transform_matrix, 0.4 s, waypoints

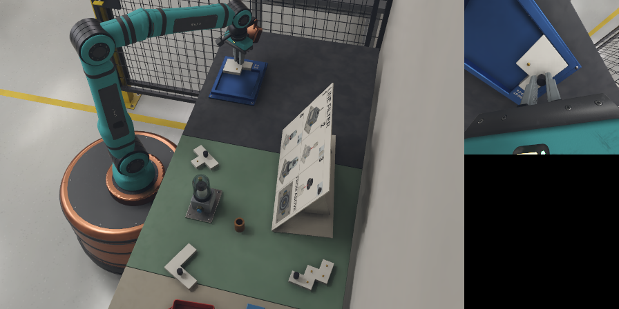R 430 395 894, 0 0 -100, -88 47 0, 17. Base. Camera 886 -1072 2285, -20 57 -80, 96 28 -4
matrix: -0.473 -0.881 -0.002 0.430 -0.881 0.473 0.000 0.395 0.001 0.001 -1.000 0.894; gripper: 0.017
base: 0.000 0.000 0.000

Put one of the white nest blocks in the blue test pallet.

matrix: -0.473 -0.881 -0.002 0.430 -0.881 0.473 0.000 0.395 0.001 0.001 -1.000 0.891; gripper: 0.001
